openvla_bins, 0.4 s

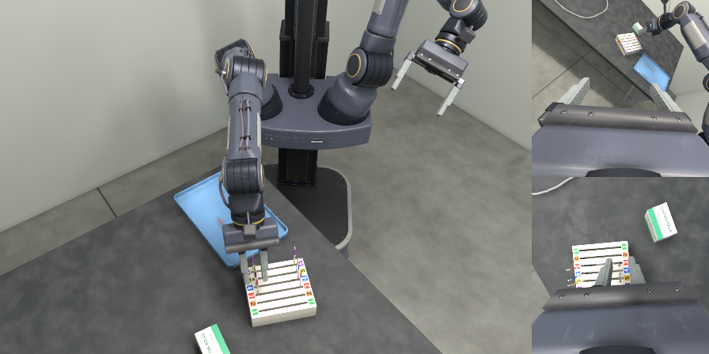R -22 210 1005, 10 94 32, -98 14 -12, 28. L 351 -182 1092, -50 87 5, -87 -50 2, 110. Camera 991, -1 -68 -73

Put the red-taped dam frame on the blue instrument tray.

128 131 131 128 128 128 0 128 128 128 128 128 128 255
